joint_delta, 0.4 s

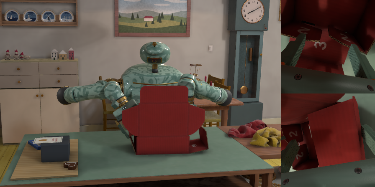R joints 105 56 -77 111 110 -70 85, 585 -148 106, 40 52 -76, -4 -81 -58, 110. L joints 105 15 -70 80 140 -141 27, 571 71 91, -1 -1 -100, -100 3 1, 76. Torso joints 167. Base. Camera 2117 -384 545, -97 16 -18, 16 99 1

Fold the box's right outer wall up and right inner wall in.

R474516512533431569524500 L485502503510481505498501 B500500500
